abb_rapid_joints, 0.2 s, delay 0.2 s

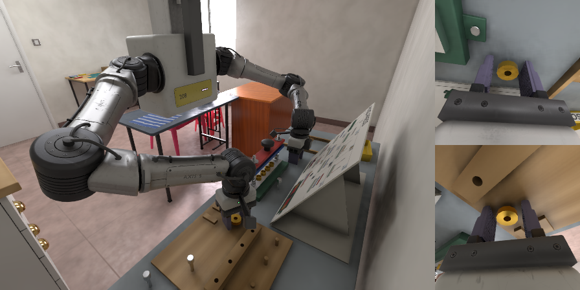R joints 71 52 -96 113 71 -76 -88, 446 -242 22, 0 0 -100, -47 -88 0, 44. L joints 64 42 -86 108 67 -83 67, 462 178 14, 0 0 -100, -1 100 0, 44. Torso joints 310. Base. Camera 676 -587 472, -56 68 -47, 78 62 -4
T_ROB_R: MoveAbsJ [71.5,51.9,-95.9,112.7,71.2,-76.0,-88.3], vmax, fine, tool0;
T_ROB_R: g_MoveTo 43.9;
T_ROB_L: MoveAbsJ [63.7,42.2,-85.9,108.2,67.4,-83.2,67.5], vmax, fine, tool0;
T_ROB_L: g_MoveTo 43.8;
Set_torso [310.0];
Set_base [0.0,0.0,0.0];

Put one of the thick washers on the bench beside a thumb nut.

T_ROB_R: MoveAbsJ [74.8,52.5,-91.6,116.9,75.5,-82.1,-71.0], vmax, fine, tool0;
T_ROB_R: g_MoveTo 37.9;
T_ROB_L: MoveAbsJ [68.8,43.5,-81.9,113.1,73.5,-89.8,69.4], vmax, fine, tool0;
Set_base [0.0,-0.1,0.0];
